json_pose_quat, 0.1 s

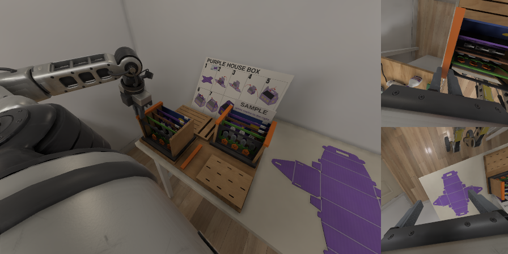R 342 -316 427, 0 0 -100, 0 100 0, 110. L 253 481 156, -2 20 -98, 12 -97 -20, 15. Base. Head 43 45. Camera 99 55 484, 52 48 -71, 68 -73 0
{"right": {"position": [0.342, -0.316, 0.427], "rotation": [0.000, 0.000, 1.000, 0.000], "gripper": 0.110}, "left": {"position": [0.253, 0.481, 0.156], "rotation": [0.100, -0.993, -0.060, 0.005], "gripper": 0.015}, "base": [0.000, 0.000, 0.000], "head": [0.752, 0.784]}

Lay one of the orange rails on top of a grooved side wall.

{"left": {"rotation": [0.099, -0.993, -0.060, 0.005], "gripper": 0.030}}
